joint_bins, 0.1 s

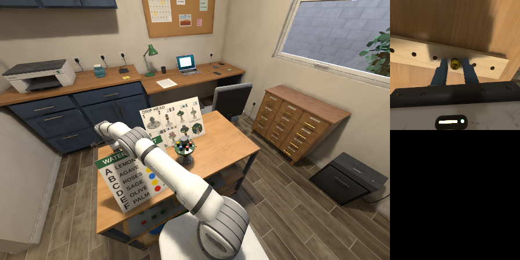R joints -32 71 44 0 65 -80, 688 398 31, 0 0 -100, 92 39 0, 28. Torso joints 506. Base. Camera 1 120 743, 68 -27 -68, -36 -93 0

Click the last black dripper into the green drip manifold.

128 128 128 128 128 128 25 128 128 128 128
